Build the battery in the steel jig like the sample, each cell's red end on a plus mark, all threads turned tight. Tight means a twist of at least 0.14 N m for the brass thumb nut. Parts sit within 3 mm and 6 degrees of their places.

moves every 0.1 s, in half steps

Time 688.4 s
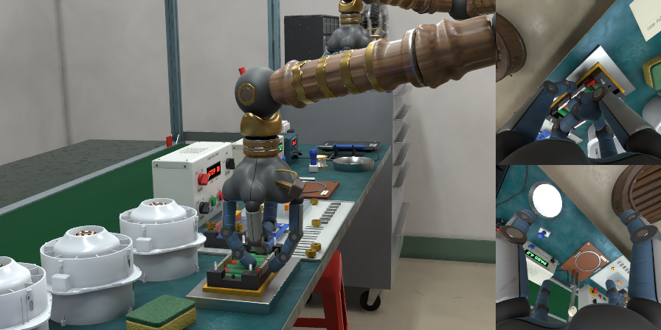C512 R573548744500600500468500405196t500390679i609500679m500609679r391500679e668489785 L502603520500600500470500405000t500486654i517500680m500525613r477499679e591509470

Lr507502500
L503498499r507503500
L503486499r507503499
L502470504498496499500r504503499e492480502
L505450527500482500500i501500500r499500500e485474505
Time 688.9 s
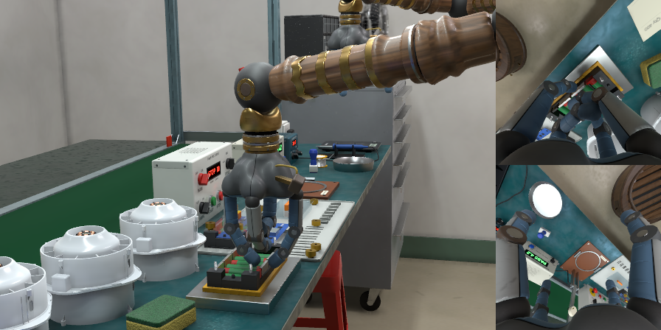C512 R572548744500600500468500405196t500390679i609500679m500609679r391500679e668489785 L502600521500600500471500404000t500486654i517500680m500525613r486502678e591507470

L506442554500464500500i502500499r495499500e479478511
L511462580500452500500e466496524
L511484599500446500500e457508534
L511498606500442500500r498499501e453516541
L513500607500442500500i501500500e452522546
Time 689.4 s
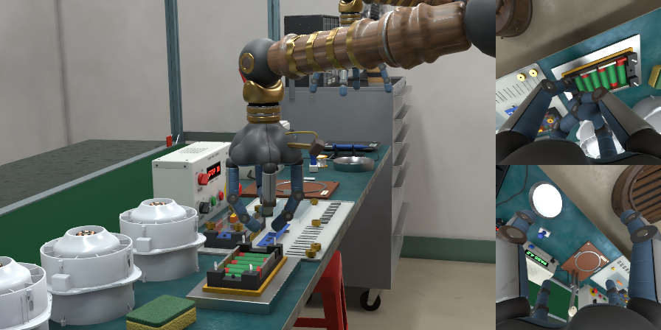C512 R572548744500600500468500405196t500390679i609500679m500609679r391500679e668489785 L504592543500600499517500401000t500486654i519500679m500525613r481501678e583506476

L514500608501442498500e452526550
L513498607500442500500e449520555
L513498607500442500500e452524557
L514498606502442501500e451524563
L512500605502442501500e454526566
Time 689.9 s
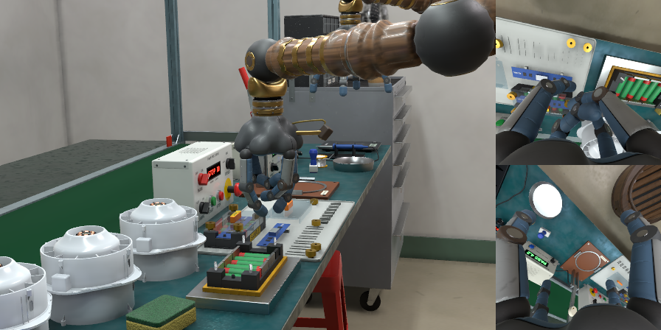C512 R573548744500600500468500405196t500390679i609500679m500609679r391500679e668489785 L507592573500600499567499426000t500486654i519500679m500525613r480500679e570512490

L512504605502442501500e456528569
L512524590500444500500e464536567
L509544572500450500500e477546559
L507550542502464501500e490542539
L505544515502478501500e500530519
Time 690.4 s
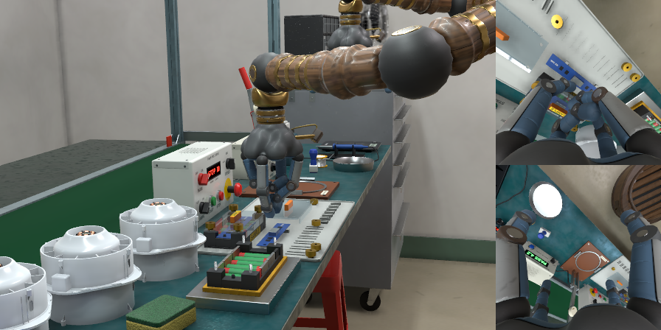C512 R572548744500600500468500405196t500390679i609500679m500609679r391500679e668489785 L509600596500600499594499465000t500486654i519500679m500525613r480500679e562522506

L503526499502488501500
L501510498
hold
hold
hold
hold
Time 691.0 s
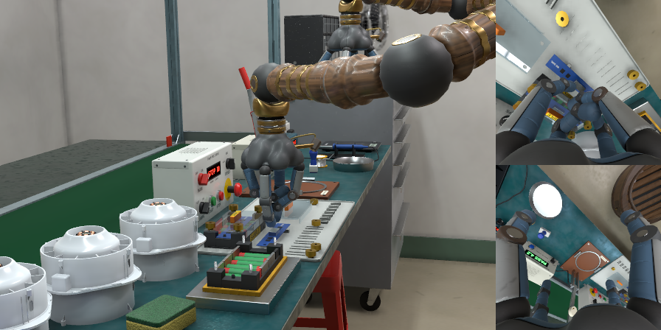C512 R573548744500600500468500405196t500390679i609500679m500609679r391500679e668489785 L509604596500600500596500470000t500486654i519500679m500525613r480500679e562524507

hold
L502498497
L500498496
hold
hold
L503500499
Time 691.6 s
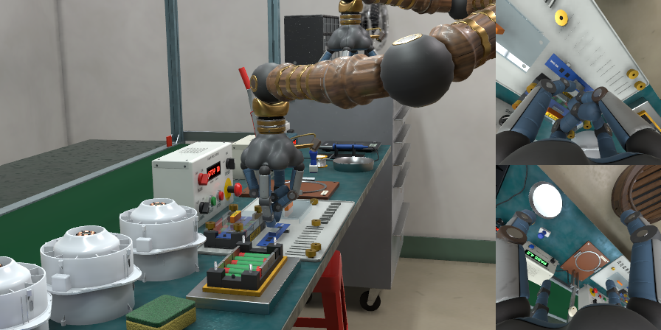C512 R573548744500600500468500405196t500390679i609500679m500609679r391500679e668489785 L509604596500600500595500470000t500486654i519500679m500525613r480500679e562524506

hold
Li507500500r493500500
L501498498
Li507500500
Lr497500500
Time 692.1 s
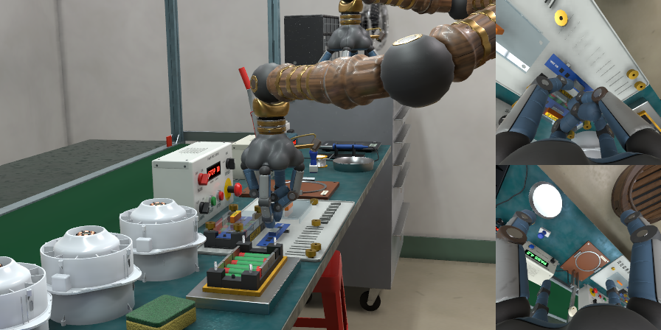C512 R573548744500600500468500405196t500390679i609500679m500609679r391500679e668489785 L509604596500600500595500470000t500486654i526500679m500525613r474500679e563524506

hold
hold
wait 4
L502510501
L502518501
L502516501
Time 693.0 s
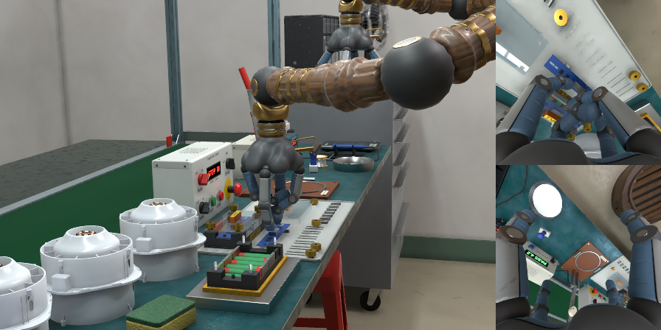C512 R573548744500600500468500405196t500390679i609500679m500609679r391500679e668489785 L509606596500600500595500470000t500486654i527500679m500525613r473500679e563525507

L500510500
hold
L503500499
hold
hold
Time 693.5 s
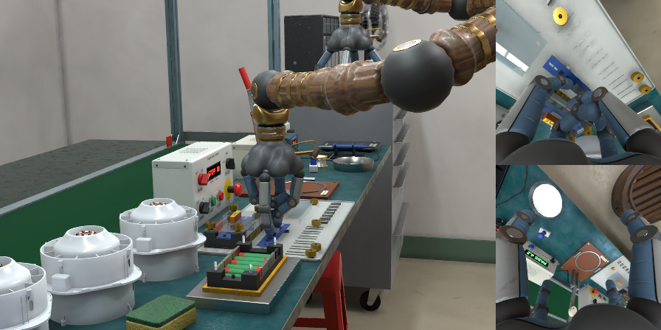C512 R573548744500600500468500405196t500390679i609500679m500609679r391500679e668489785 L509608596500600500595500470000t500486654i527500679m500525613r473500679e563526507

Li493500500r507500500
hold
Li493500500r507500500
Li493500499r507500499
Li493500499r507500499
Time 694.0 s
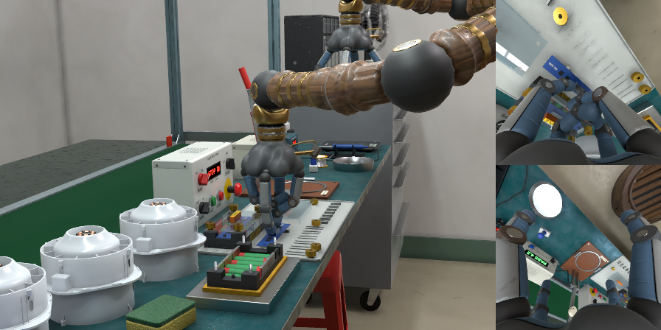C512 R573548744500600500468500405196t500390679i609500679m500609679r391500679e668489785 L509608596500600500595500470000t500486654i520500680m500525613r480500680e563526507

Li493500499r507500499
Li493500499r507500499
Li493500499r507500499
Li492500498r509500497
Li490500496r511500495
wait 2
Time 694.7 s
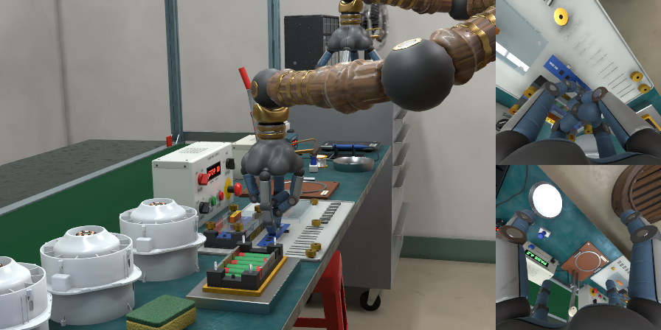C512 R573548744500600500468500405196t500390679i609500679m500609679r391500679e668489785 L509607596500600500595500470000t500486654i517500681m500525613r483500681e563526507

L501494498
L502480497
L502458494502500501500e495478492
L501442491502500504500e496470488
L499448487
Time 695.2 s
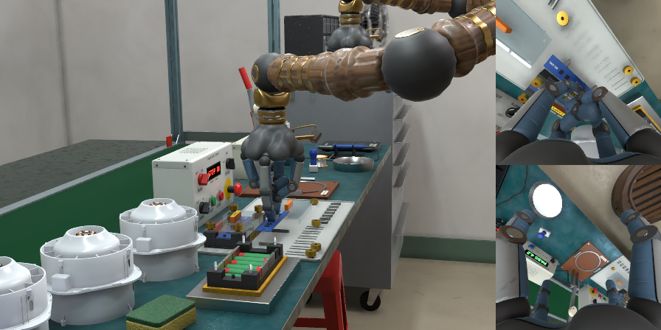C512 R573548744500600500468500405196t500390679i609500679m500609679r391500679e668489785 L509597595498600501595502470000t500486654i517500681m500525613r484500681e563522504

L500466488501500503500
L500482493
hold
hold
hold
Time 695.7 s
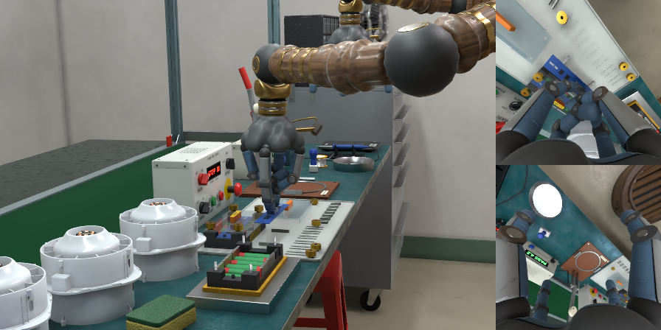C512 R573548744500600500468500405196t500390679i609500679m500609679r391500679e668489785 L509594594497600501595503470000t500486654i517500681m500525613r484500681e563520503

L501490491
L498480480501500503500
L496472457502500504500
L491470435501500506500e527484453
L489478417502500508500e538486444
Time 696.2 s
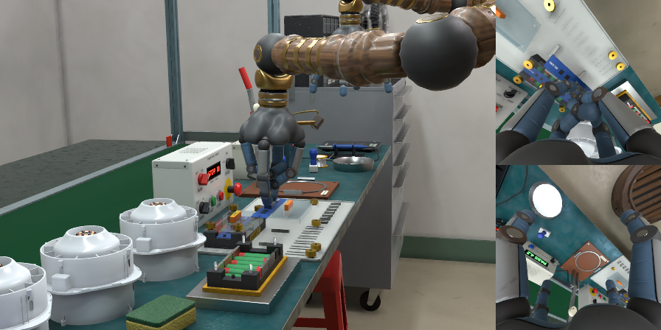C512 R573548744500600500468500405196t500390679i609500679m500609679r391500679e668489785 L507588582493600502595507470000t500486654i517500681m500525613r484500681e567517495

L485490408503500507500e547494440
L484498405503500507500e550498444
L484500405502500508500e553500446
L484500405502500508500e553500450
L486498406502500508500e552500455
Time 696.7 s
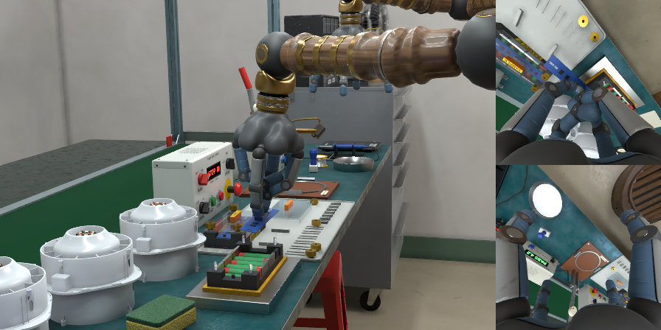C512 R573548744500600500468500405196t500390679i609500679m500609679r391500679e668489785 L502588559487599504595514470000t500486654i517500681m500525613r484500681e583516479

L486498406502500508500e553500458
L486500406502500508500e550500463
L485500408502500508500e550502465
L485504415502500508500e543504473
L488518440500500507500e530512486
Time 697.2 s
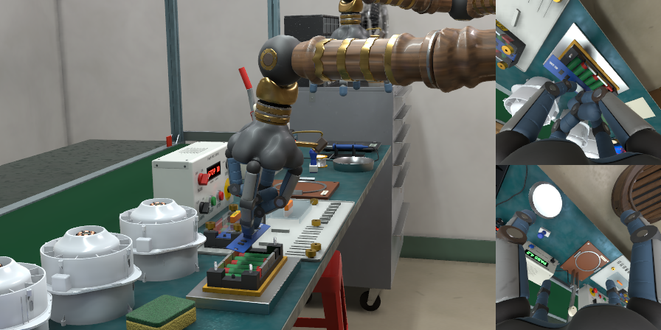C512 R573548744500600500468500405196t500390679i609500679m500609679r391500679e668489785 L497589531479597507593522471000t500486654i517500681m500525613r484500681e598516468

L493530467500500504500e517518496
L496526488e503514502
L499514497
L501504503
hold
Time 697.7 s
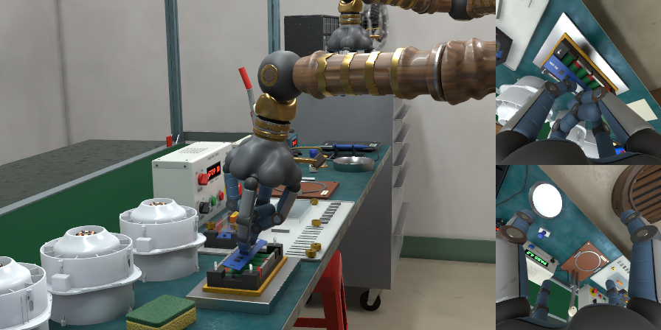C512 R572548744500600500468500405196t500390679i609500679m500609679r391500679e668489785 L496595528478597507593523471000t500486654i517500681m500525613r484500681e600519468

hold
hold
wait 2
L503498502502500501500
L502498504
hold
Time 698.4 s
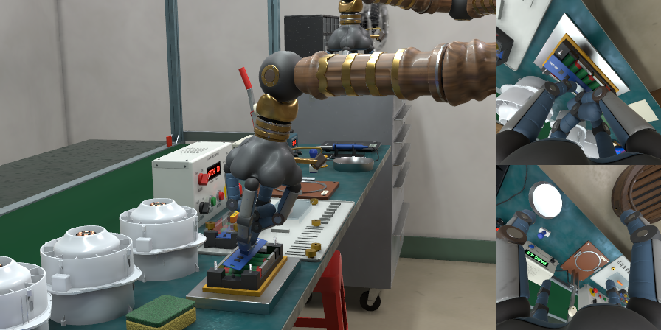C512 R573548744500600500468500405196t500390679i609500679m500609679r391500679e668489785 L496595529477597508593524471000t500486654i517500681m500525613r484500681e600520468

L502498501
hold
hold
L501500498501500503500
L501504498501498506500
L501506498
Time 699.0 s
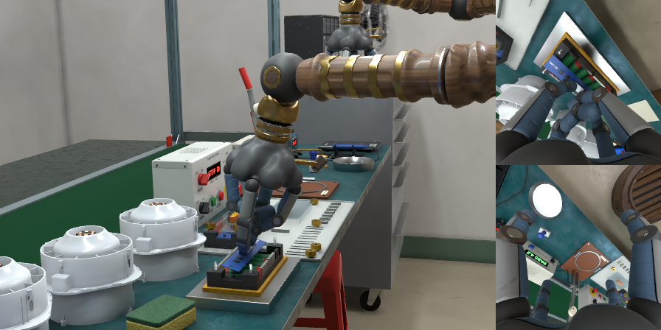C512 R573548744500600500468500405196t500390679i609500679m500609679r391500679e668489785 L496595529475597508592526471000t500486654i517500681m500525613r484500681e601521467

L503504499500500500500
L503504499499500497500
L503504499498500492500
L499502502495500482500
L493500503490500475500
